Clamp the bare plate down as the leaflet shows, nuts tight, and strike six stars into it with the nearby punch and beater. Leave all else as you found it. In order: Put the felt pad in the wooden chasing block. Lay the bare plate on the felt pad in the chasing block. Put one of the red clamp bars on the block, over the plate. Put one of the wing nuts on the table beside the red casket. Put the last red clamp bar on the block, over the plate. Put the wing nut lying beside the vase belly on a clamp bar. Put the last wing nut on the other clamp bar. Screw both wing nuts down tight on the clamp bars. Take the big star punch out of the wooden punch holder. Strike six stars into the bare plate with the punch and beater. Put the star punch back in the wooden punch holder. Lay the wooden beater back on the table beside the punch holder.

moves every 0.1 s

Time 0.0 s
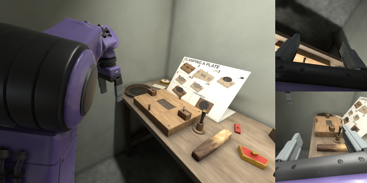C528 R577560290454507589586476546094e612567159 L471567363500600500426500567094e475514279 E542528

hold
E493501
E474503
E446505
E413509
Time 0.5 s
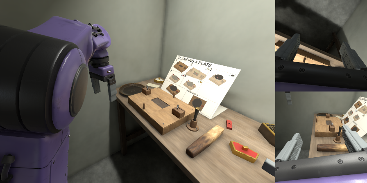C529 R571560296448507585582476552094e617567168 L460567360500600500421500561094e471514277 E538528

E383512
E358515
E340516
E330517
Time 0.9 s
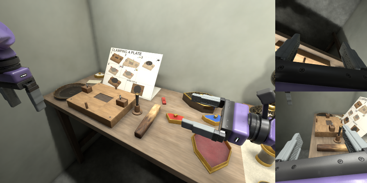C532 R527559323412507548545476586094e630565234 L399566324500600500401500513094e449513257 E508531

E328517
E335517
E351515
E374513
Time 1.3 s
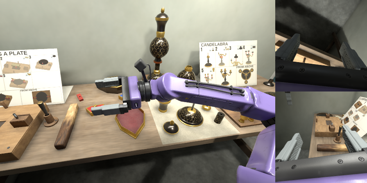C536 R459557320402507481480476595094e595564316 L360564239500600500415500448094e442511219 E468535

E403510
E438506
hold
hold
